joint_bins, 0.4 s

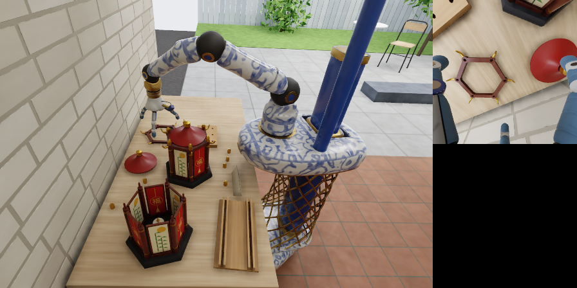R joints -4 56 -40 83 38 56 -67, 567 -192 132, -1 -1 -100, 93 37 -2, 142, tips 0 -100 134, 86 50 135, -86 50 135. Torso joints 592. Base. Camera 485 822 765, -16 -79 -60, -99 17 4

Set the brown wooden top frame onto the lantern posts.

163 158 135 104 139 121 107 255 128 128 128 128 128 128 128 128 128 128 128 128 128
